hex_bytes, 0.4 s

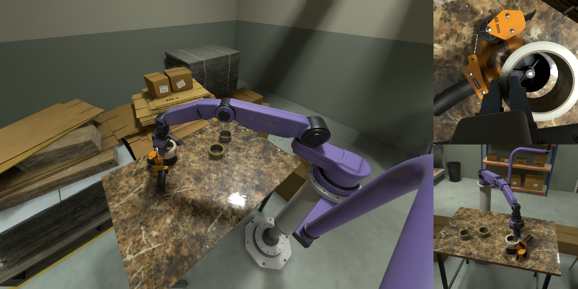R -278 558 495, -27 96 5, 19 0 98, 14. Camera 678, 0 71 70, 100 0 0

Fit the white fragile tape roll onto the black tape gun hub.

7B77E6925800800800FFF
